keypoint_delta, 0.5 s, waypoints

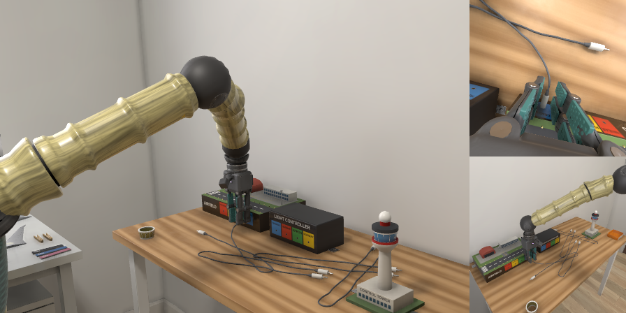R -14 545 1623, -1 100 0, -61 0 79, 24. Camera 594, -1 21 98, 100 5 0

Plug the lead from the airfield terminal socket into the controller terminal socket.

R467481490524501500474500505
